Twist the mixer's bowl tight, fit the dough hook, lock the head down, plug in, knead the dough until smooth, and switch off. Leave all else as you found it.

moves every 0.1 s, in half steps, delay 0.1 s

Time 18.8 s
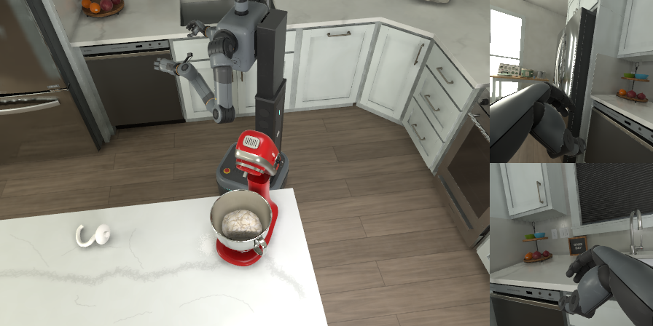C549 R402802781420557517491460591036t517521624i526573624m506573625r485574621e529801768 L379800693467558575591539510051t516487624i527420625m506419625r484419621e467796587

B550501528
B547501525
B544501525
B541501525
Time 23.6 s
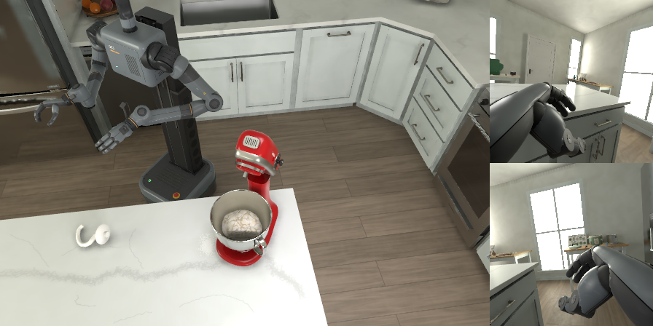C549 R252802577471557424408460505036t517521624i526573624m506573625r485574621e285801699 L335800540421558479504539592051t516487624i527420625m506419625r484419621e454796610

B546504583
B546504582
B546504583
B545505583
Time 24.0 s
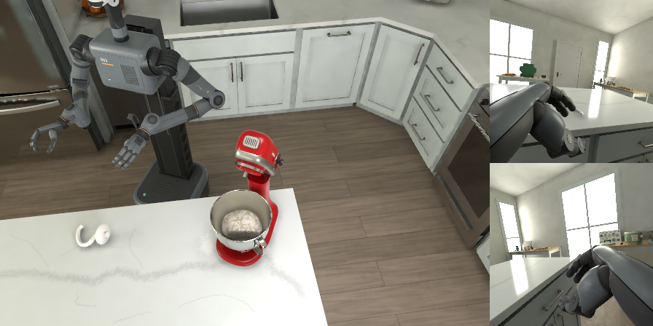C549 R269802531491557419410460482036t517521624i526573624m506573625r485574621e269801658 L359800517429558460481539590051t516487624i527420625m506419625r484419621e455796615

B543504580
B542504576
B541504573
B540504572
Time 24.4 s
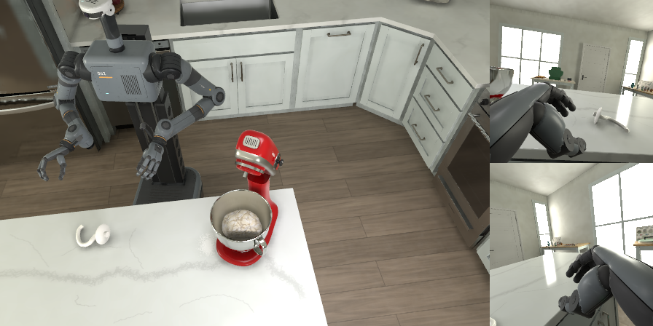C549 R296802492512557419418460460036t517521624i526573624m506573625r485574621e264801615 L386800501441558443459539582051t516487624i527420625m506419625r484419621e455796621

B538504568
B537503564
B535503560
B534503556
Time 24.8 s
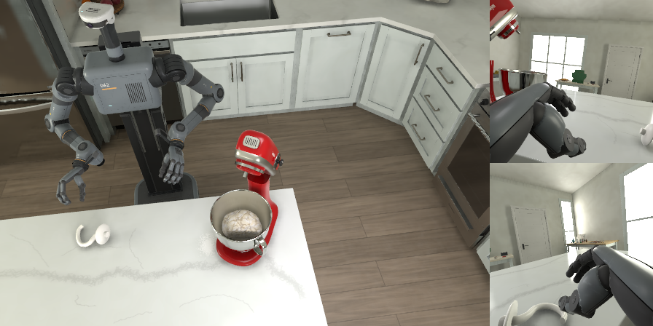C549 R327802464530557424429460442036t517521624i526573624m506573625r485574621e269801577 L413800493456558431441539571051t516487624i527420625m506419625r484419621e453796625

B532502553
L500500500 B530502548
B527502545
R499498502 B525502542
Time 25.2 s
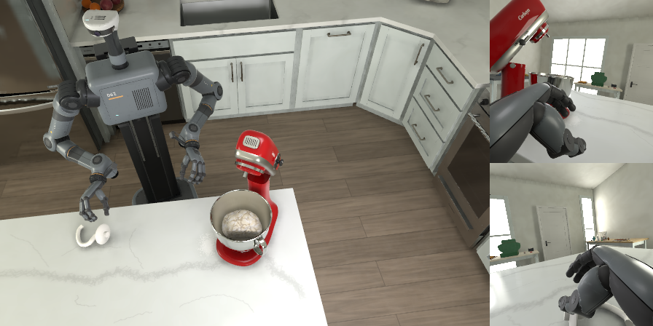C549 R357802447543557430441460430036t517521624i526573624m506573625r485574621e279801547 L436800491469558424429539559051t516487624i527420625m506419625r484419621e452796628

B523501537
B521501532
R497500501 L498500499 B518501529
B516501526
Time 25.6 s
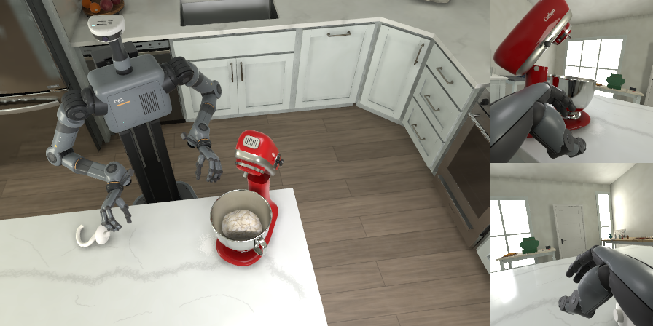C549 R380802438552557437450460423036t517521624i526573624m506573625r485574621e290801527 L453800493479558421422539549051t516487624i527420625m506419625r484419621e450796630

B514501522
B511501518
R497500501 L497500501 B508501514
B506501511
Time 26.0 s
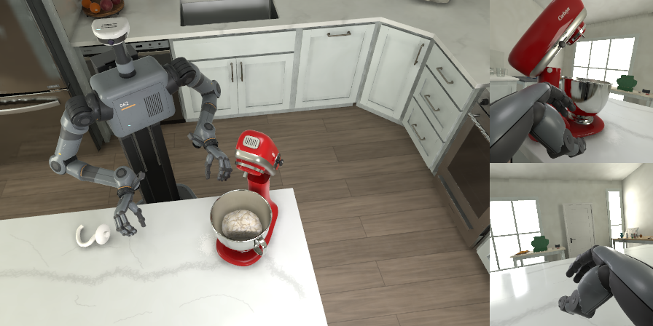C549 R394802434557557441456460419036t517521624i526573624m506573625r485574621e297801516 L463800494485558420419539543051t516487624i527420625m506419625r484419621e449796631

B504501508
hold
hold
hold
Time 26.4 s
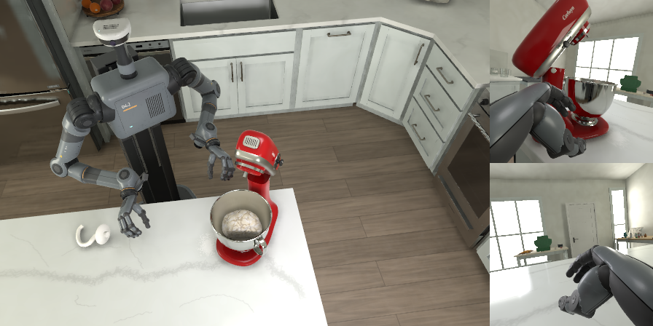C549 R397802433558557442458460419036t517521624i526573624m506573625r485574621e299801513 L465800494487558419418539542051t516487624i527420625m506419625r484419621e449796631

hold
hold
hold
hold
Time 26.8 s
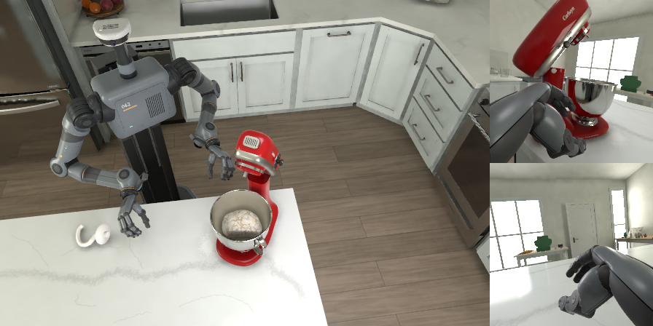C549 R397802433558557442458460419036t517521624i526573624m506573625r485574621e299801513 L465800494487558419418539541051t516487624i527420625m506419625r484419621e449796631

hold
hold
hold
L501478475503494506500t500496500i500504500m500504500r500504500 B500500500
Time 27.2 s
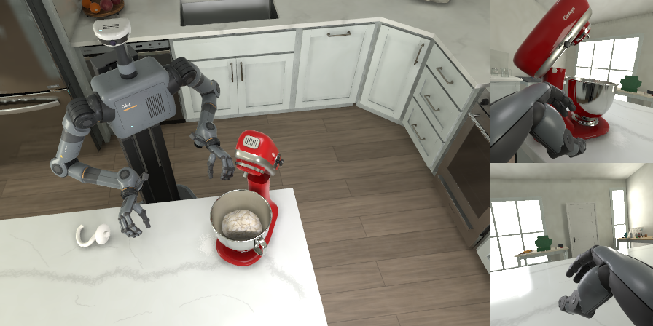C549 R398802433558557442458460418036t517521624i526573624m506573625r485574621e299801513 L465800494487558419418539541051t516487624i527420625m506419625r484419621e449796631

L500454447506486513500t500495500i500505500m500505500r500505500
L501438427510482515500m500505500r500505500
L500434417512480516500t501495500m500501500r500503500
L497428413511478518500t501485498i499508499m500504499
